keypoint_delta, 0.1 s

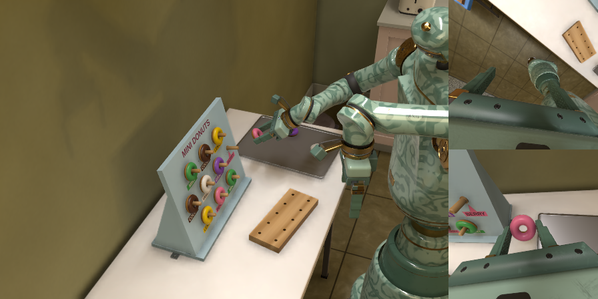R 81 1129 1597, -75 62 23, 22 -9 97, 50. L 252 844 954, 0 100 0, 3 0 100, 110. Base. Camera 1279, -2 60 80, 100 4 0

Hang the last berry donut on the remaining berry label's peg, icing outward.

R496500448482470517488474506 L500500500500500500500500500 B500500500
